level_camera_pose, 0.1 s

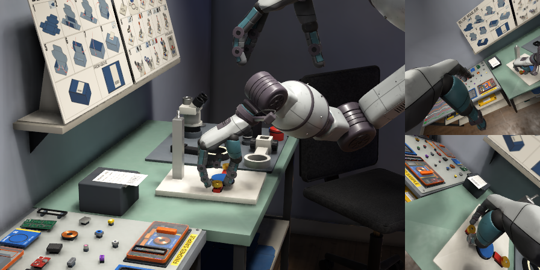R 45 612 1598, -1 100 0, -100 -1 -3, 15, tips 18 33 153, 27 82 155, 8 55 88. L 151 236 1269, 0 100 0, 98 0 -22, 119, tips 22 14 152, 30 -130 154, 6 -130 154. Base. Camera 662, 0 30 96, 100 -1 0
R511653650499600500400499497015t500500500i500500500m500500500 L538559567500600500598500478119t500500500i500500500m500500500 B500500500

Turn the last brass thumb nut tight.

R511653649499600500400499497005t485508500i514493500
